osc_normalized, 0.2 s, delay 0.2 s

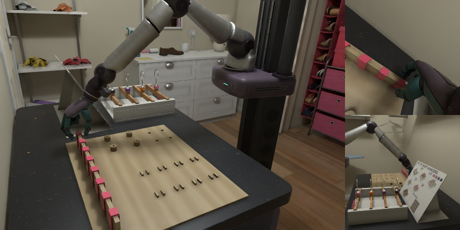R 735 104 806, 0 0 -100, 98 22 0, 34, tips 15 22 125, 24 72 125, 6 71 126, -10 40 66, -21 39 59. Base. Camera 649 987 1223, -27 -89 -37, -96 28 3

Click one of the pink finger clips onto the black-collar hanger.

[0.000, 0.000, 0.000, 0.000, 0.000, 0.000, 0.49, 0.001, 0.039, 0.004, 0.000, -0.032, 0.000, 0.000, -0.033, 0.003, 0.000, 0.000, 0.000, 0.000, 0.000, 0.000, 0.000, 0.000, 0.000]
